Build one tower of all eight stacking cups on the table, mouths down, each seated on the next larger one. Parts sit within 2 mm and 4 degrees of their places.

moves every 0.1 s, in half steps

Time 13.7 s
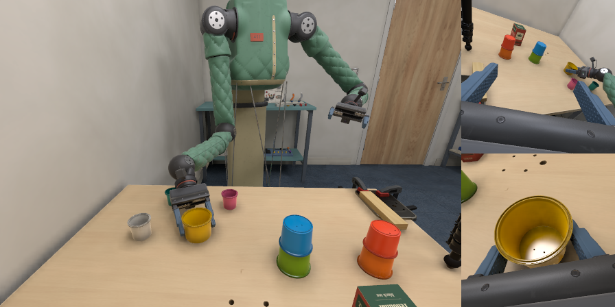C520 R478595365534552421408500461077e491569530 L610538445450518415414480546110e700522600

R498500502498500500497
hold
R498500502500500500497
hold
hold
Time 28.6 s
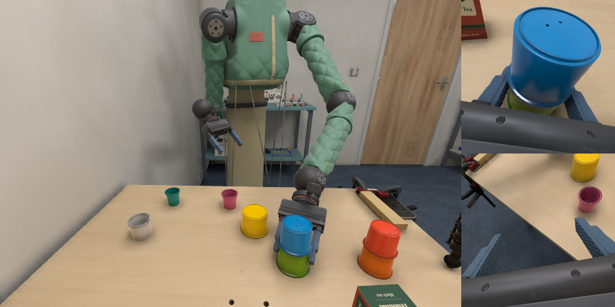C520 R501563444556563447431500427101e472565595 L535593340460545420410500544068e620527485

L498498502500500500497
hold
hold
hold
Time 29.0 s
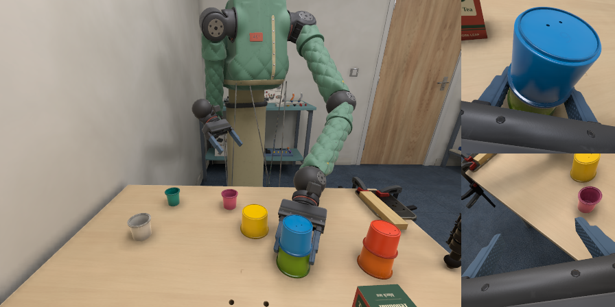C520 R501564444556563447431500427101e472565595 L535593339460546420410500544068e620527485

L499484504
L497464504
L489438506500504500500e522472482
L473422513500510500500e534458472
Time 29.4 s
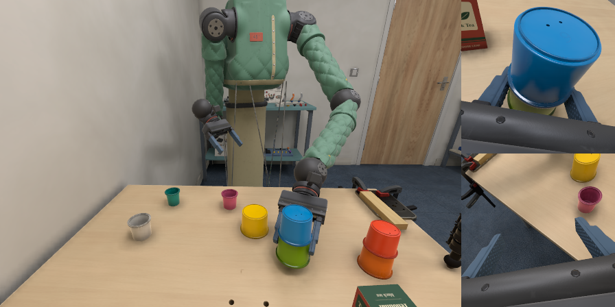C520 R501563444556563447431500427101e472565595 L534585340459545421411500546068e624525485

L459418523500518500500e540440461
L442422536500526500500e542424451
L438440558500528500500e542428459
L443464579500528500500
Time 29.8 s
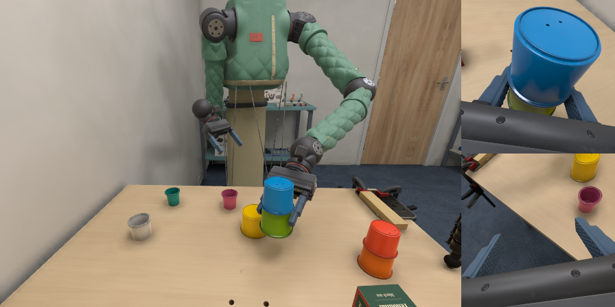C520 R501564444556563447431500427101e472565595 L523571349446545429420500560068e634514479

L447484598500526500500
L455500601500524500500
L465514589502520500500
L474520566502514500500
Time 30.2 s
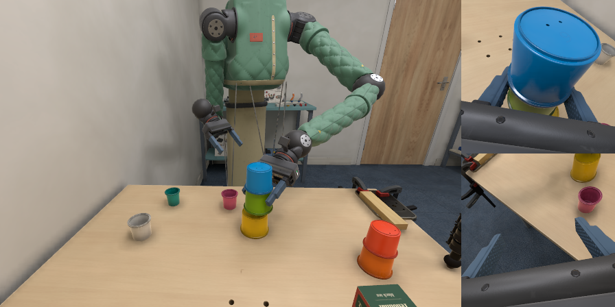C520 R501563445556563447431500427101e472565595 L516571368436545438430500571068e643510479

L483528539500508500500
L491528517
L497516506500502500500
L498504502
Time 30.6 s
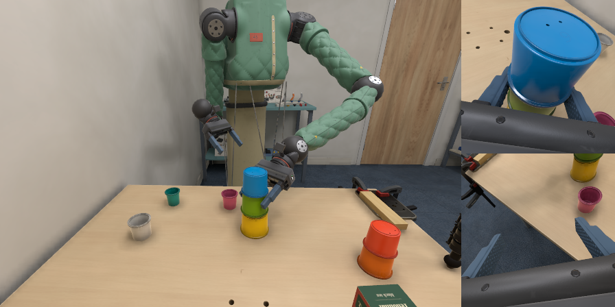C520 R501564444556563447431500427101e472565595 L514576371435545439432500573068e643512481

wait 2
R498498502
hold
L499502504
L499504504
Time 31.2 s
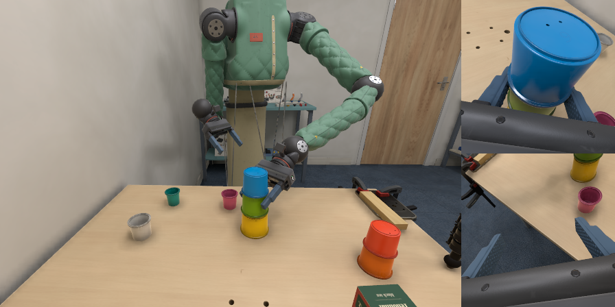C520 R501563444556563447431500427101e472565595 L514576371435545439432500573068e643512480

L499506504
L500504502
L498504502
L498504502
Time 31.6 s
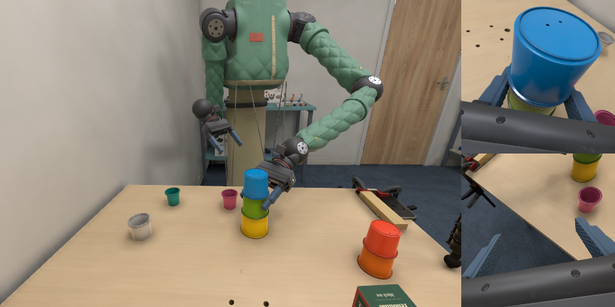C520 R501563444556563447431500427101e472565595 L515578371435545439432500573068e643513481

hold
hold
hold
L497500504500500500527
hold
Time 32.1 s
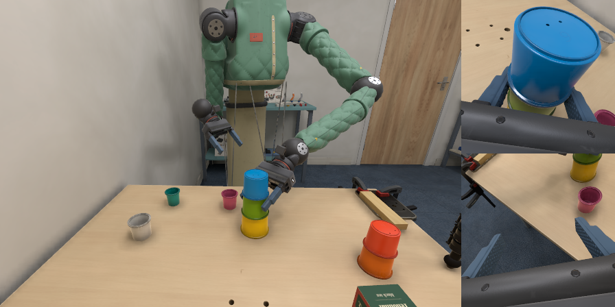C520 R501563444556563447431500427101e472565595 L515578371435545439432500573069e642513481

hold
hold
hold
hold
L504490509
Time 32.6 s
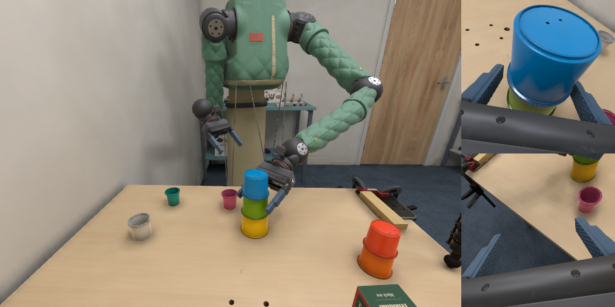C520 R501563444556563447431500427101e472565595 L515578371435545439432500573095e642513481

L519478520e523496508
L541464534500498500500
L560450550500496500500
L586454542502492498500
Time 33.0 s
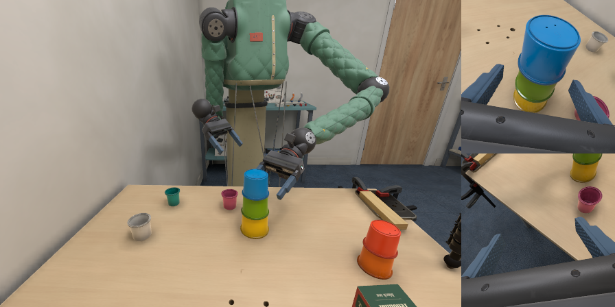C520 R501563444556563447431500427101e472565595 L525570379436546438430500572095e653514487

L611468516502482498500
L624488490503474496497e559518558
L630502479503470496500e544528559
L629506471505468497500e533524551
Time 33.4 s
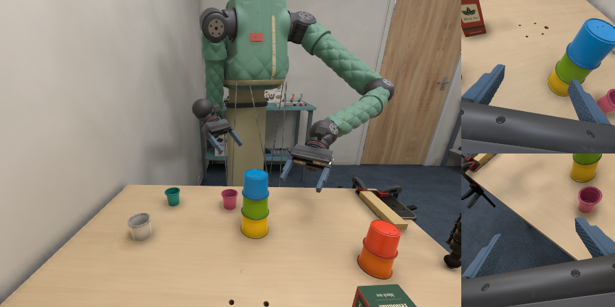C520 R501563444556563447431500427101e472565595 L551568377449548429418500558092e667516499

L628508467505466497497
L623512460502466498500
L617516450500468498497
L601526435498470500500
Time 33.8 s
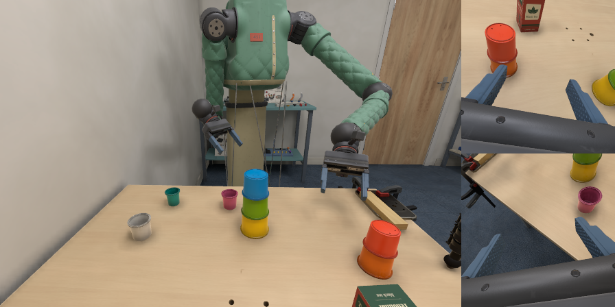C520 R501563444556563447431500427101e472565595 L577571367467551420407500538086e672520508

L574534418494476501497e451532491
L546540415494482501500e433536479
L521532433494488501497e438526474
L506518458494494501500
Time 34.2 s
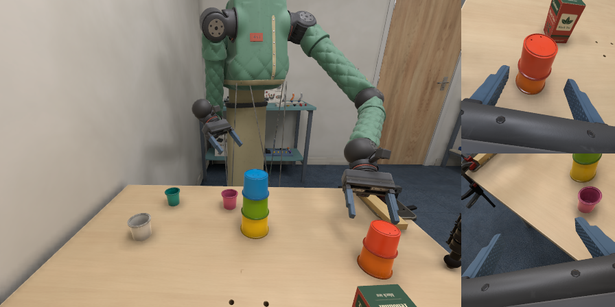C520 R501564444556563447431500427101e472565595 L586579351476547415404500527080e663526505

L499506484496498499497
L498498498
hold
hold
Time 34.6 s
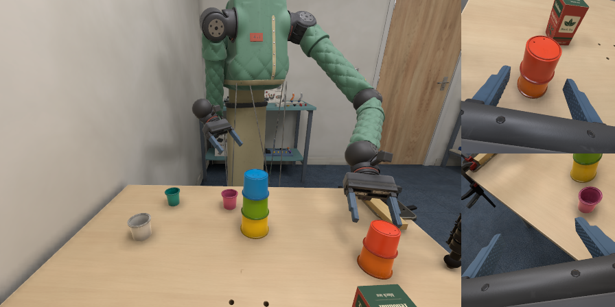C520 R501563445556563447431500427101e472565595 L587579350477546414404500527077e661527505

hold
hold
L496496499
hold
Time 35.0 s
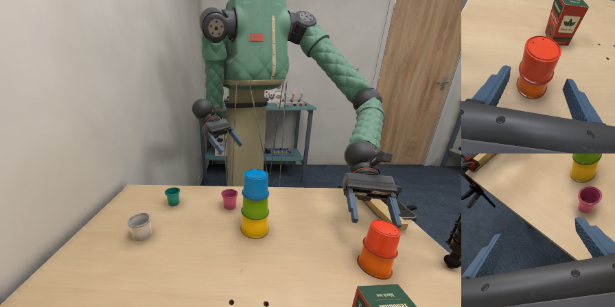C520 R501563444556563447431500427101e472565595 L586579350477546414404500527077e660527504

L496496501
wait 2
L493516484
L490536468500498502497
L484552454
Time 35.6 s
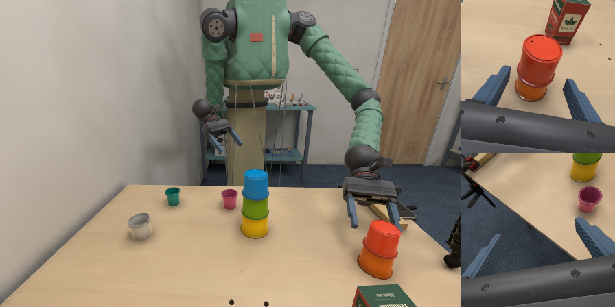C520 R501563445556563447431500427101e472565595 L585583347477546414404500526077e656527502

L485558450
L487546459500500500497
L491528474
L496512489
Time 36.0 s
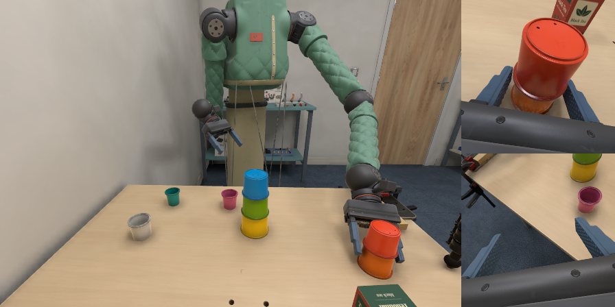C520 R501564444556563447431500427101e472565595 L583593338476546414403499526071e644528495

hold
hold
L498498502500500500497
hold
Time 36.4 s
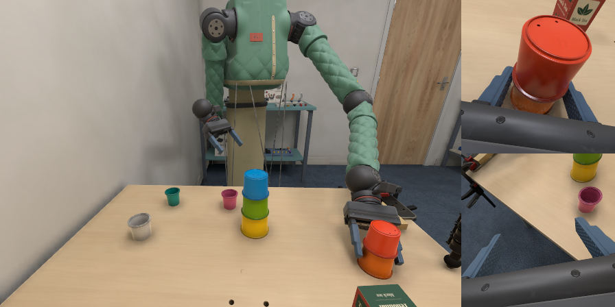C520 R501563445556563447431500427101e472565595 L583594337476546414403499526068e643528494

L496498501500500500497
hold
L497496504500500498497
hold
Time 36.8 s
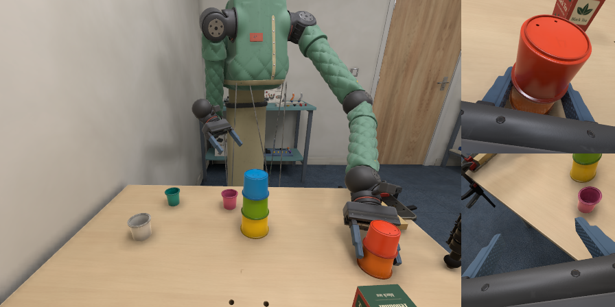C520 R501563444556563447431500427101e472565595 L583594337477546414403499526062e643528494

L498498502498500500497
hold
L498498502500500500497
hold
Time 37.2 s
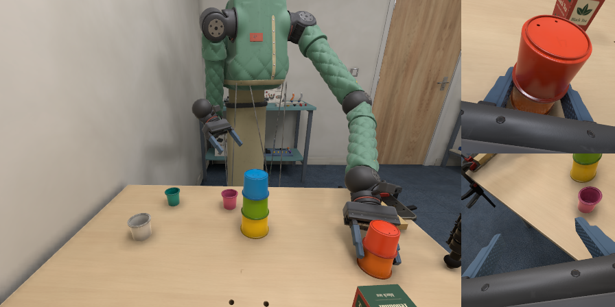C520 R501563444556563447431500427101e472565595 L583594337477545414403500526060e643528495

hold
hold
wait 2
L499498504
hold
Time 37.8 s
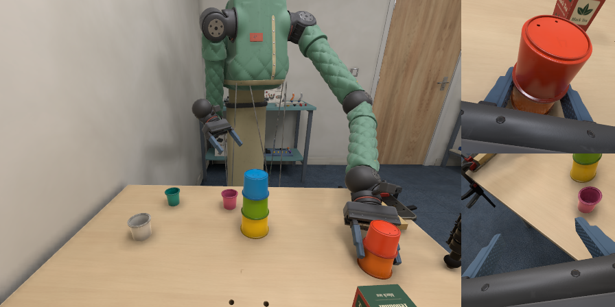C520 R501563444556563447431500427101e472565595 L583594337477546414403500526059e643528495

L499496504
hold
hold
hold
L498484502
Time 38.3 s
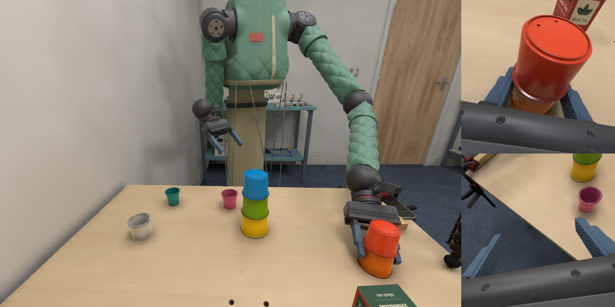C520 R501563444556563447431500427101e472565595 L583594337477546414403500526059e644528495

L495466503
L490440508e520482491
L479422514500502500500e528478493
L465408522500504500500e532474492
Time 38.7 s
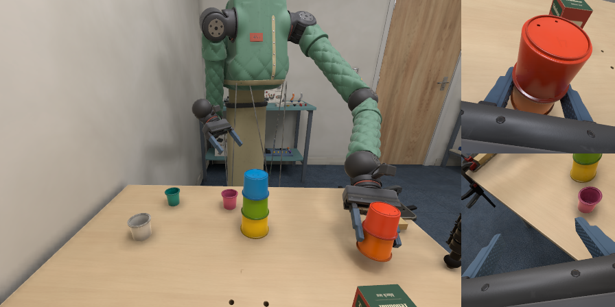C520 R501563444556563447431500427101e472565595 L581581339476546414404500527059e649525495

L456402528500506500500
L447400535498506500500
L444404537498506500500
L436406539500508500500
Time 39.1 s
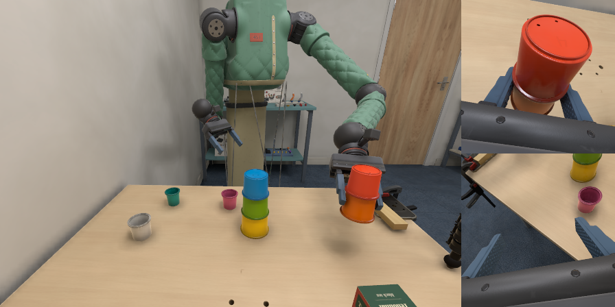C520 R501563444556563447431500427101e472565595 L570561346473545415405500531059e657520495

L434410539500508500500e508478487
L425420543500508500500e496488487
L417428544500508502500
L406440544500510500500
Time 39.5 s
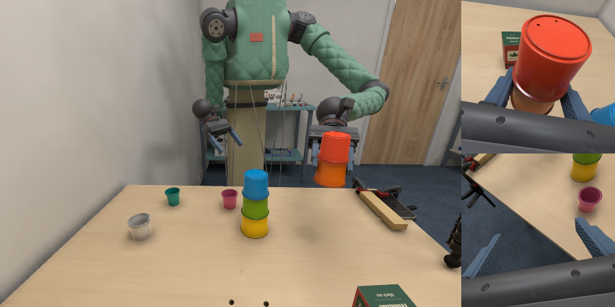C520 R501563444556563447431500427101e472565595 L554545355468545417407499536059e658517493

L400456545500510500500
L394474545500512500500
L392490543500512500500e451512481
L388500542500510500500
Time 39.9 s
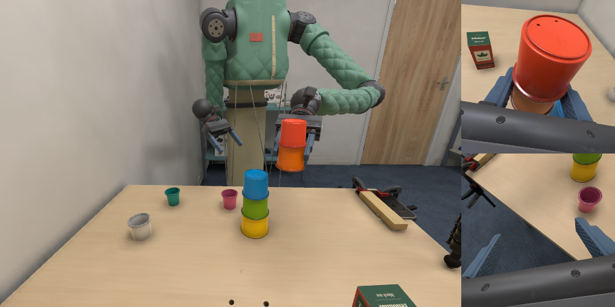C520 R501563444556563447431500427101e472565595 L533540364461545419410500543059e652518490

L395508542500510500500
L410514534500508498500
L432520526500506498500
L461524515500504500500
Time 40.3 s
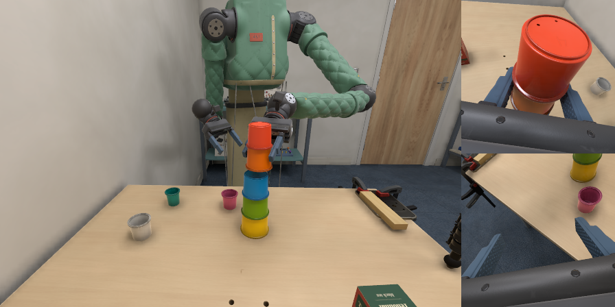C520 R501563444556563447431500427101e472565595 L516544370458545422412500548059e641521488

L484524507
L497516504
hold
hold
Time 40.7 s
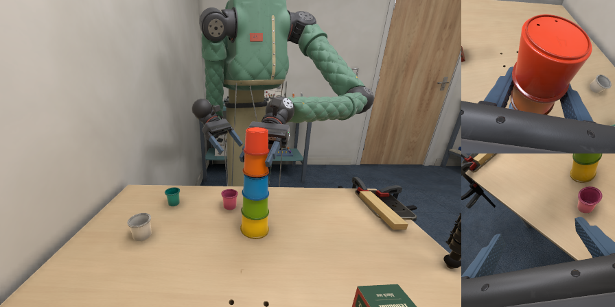C520 R501563444556563447431500427101e472565595 L515547370457545422412500548059e640523488

L498502502
L498504502e496502499
L497506504e494502499
L500506502e496502499
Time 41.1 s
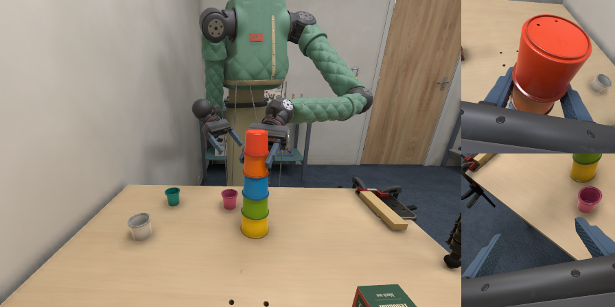C520 R501563444556563447431500427101e472565595 L515548371457545422412500548059e640524489

L500506502e494500499
L498506502e494500499
Le494498497
hold
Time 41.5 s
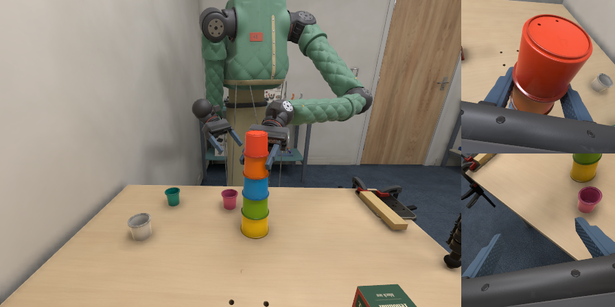C520 R501563444556563447431500427101e472565595 L515549371457545422412500548059e639524489

hold
L498502502502500498527
hold
hold
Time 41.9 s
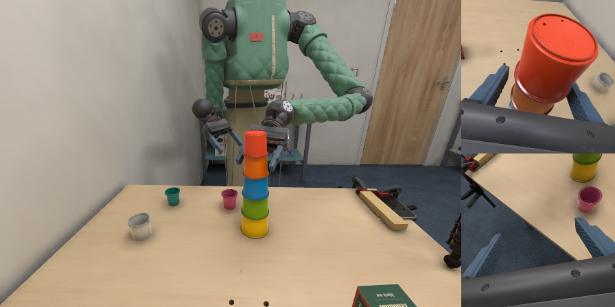C520 R501563444556563447431500427101e472565595 L515550371457546422412500548087e639524489

hold
R489500494498502498497 L504490511
R476504477498506498500 L511478527
R453512455498512498500 L527462550e539504521
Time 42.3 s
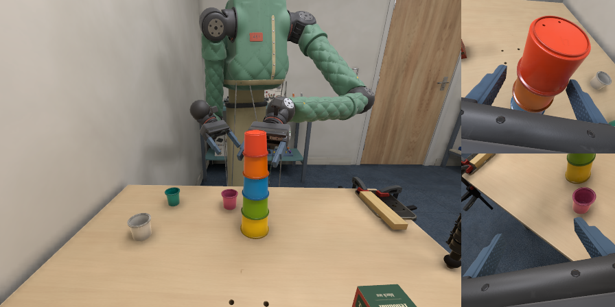C520 R498564441556562445430500429098e472565594 L517547374457546422412500548086e642523490

R432518430496520497497 L541448573500496500500e557506535
R412522413496524497500 L561450587502486498500e560516550
R405524407494526497497 L573468587505472497500
R403526407494526497500 L582490582509460498500
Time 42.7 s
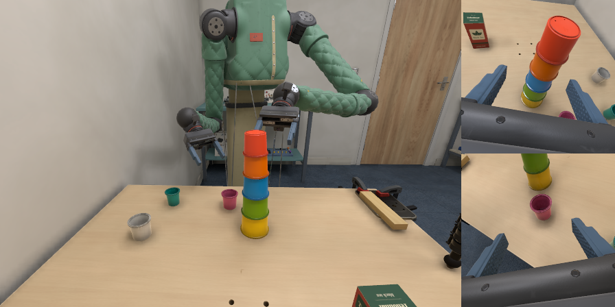C520 R481569423547559434419500442092e472568582 L531539391469548418407500536086e653527500

R402526405494526497497e499514416 L587498577511456498500
R402524405494526497500e498512414 L594500576511454496500
R402524405494528499497e500510413 L596500577511456496500
R402526405494528499500 L598498577511458498500
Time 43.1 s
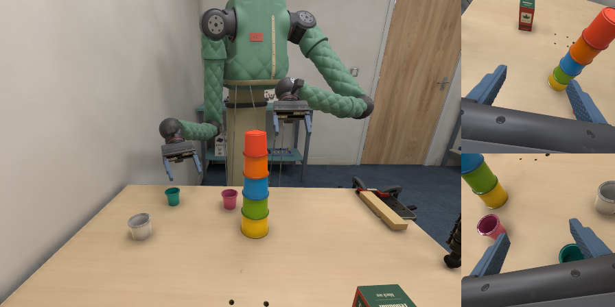C520 R461575403535556425409500458086e471571566 L551539407495555417400500506086e658535513

R403526407494528499497 L598494573510462500500
R403526407494526499500 L587494567510468500500
R407524412496526499497e497498408 L562494548508476499500
R415520421496524499500 L535496529504484499500
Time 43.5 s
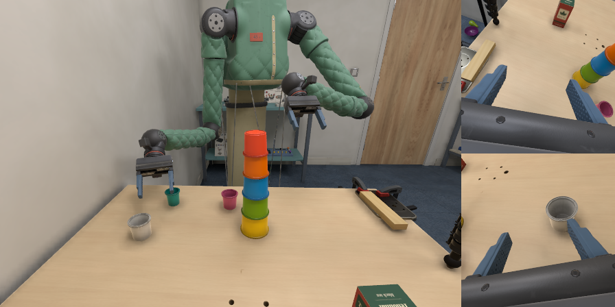C520 R441580384522552418403501475080e470571549 L567538419511560421401500486086e665537523

R438516442496518499497 L514498513502492498500
R461510466498510502500
R484502487500506502497
R496498501500502500500
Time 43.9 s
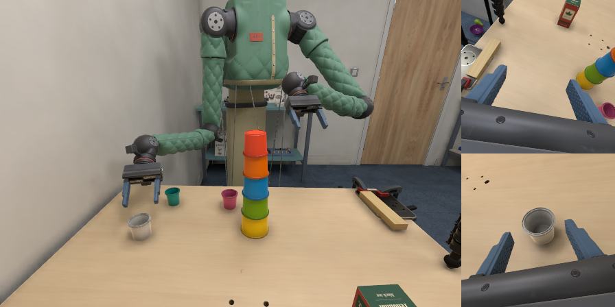C520 R435582377516551416402500481074e470571541 L569538419513561422401500484086e666537524

R499498504
hold
R498500500
hold
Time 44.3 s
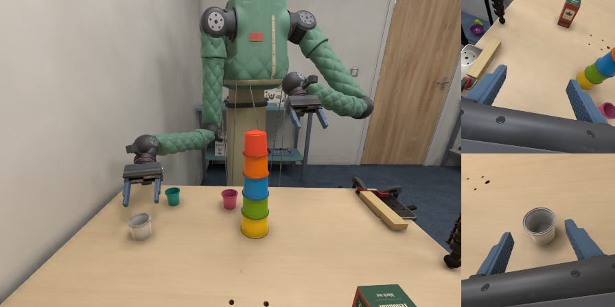C520 R435581377517551416402500481074e471571541 L569538420513561422401500484086e665537524

R498500500500500500497
R498502502 L496500499
hold
R498500502
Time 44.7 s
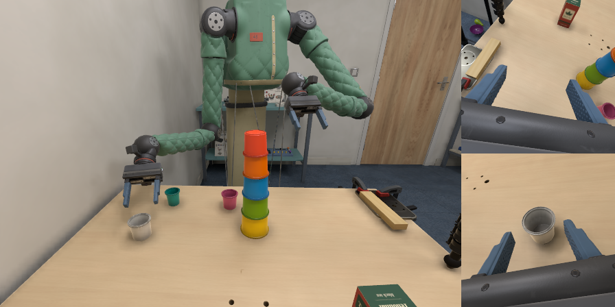C520 R435582377516551416402500481071e470571541 L568538419513561422401500484086e665537524

hold
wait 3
L488492498496510499497e506498501
L473486491492524499500
L448484472488534500500
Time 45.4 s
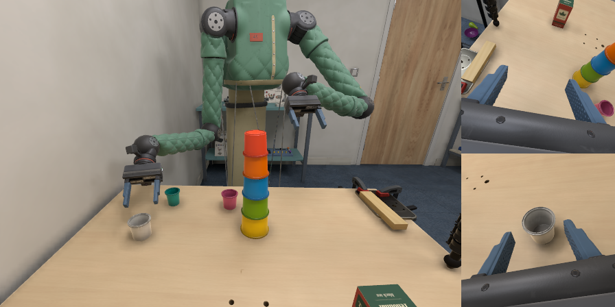C520 R435582377516551416402500481071e470571541 L566537418507559419400500491083e667536524

L422484451486540501497
L403486433488538500500
L396490424492532501497
L391492419494526501500e437486423
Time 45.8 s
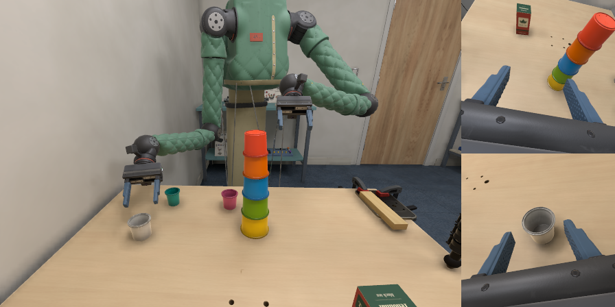C520 R435582377516551416402500481071e470571540 L548535405486552416401501517077e662532512

L393494419496522501500e430486426
L395494420496522501500e428482426
L402496425496520501500
L421498443498514502500
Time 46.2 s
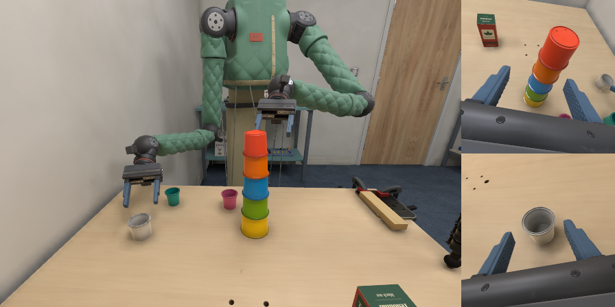C520 R435582377516551416402500481071e471571541 L527535388473549417405501531077e648529498

L444496461498510502500
L471496480
hold
hold
